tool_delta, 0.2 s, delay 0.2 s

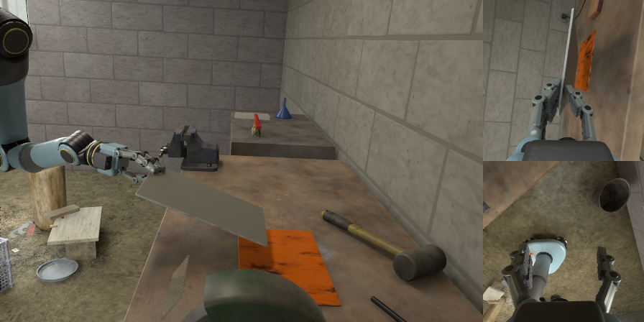R -391 433 337, -2 100 1, -49 0 -87, 104. L -172 291 813, 91 9 -41, -14 99 -9, 4. Camera 433, 2 30 95, 100 -5 0

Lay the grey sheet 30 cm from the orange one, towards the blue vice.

R500500500 L469494497503497499496
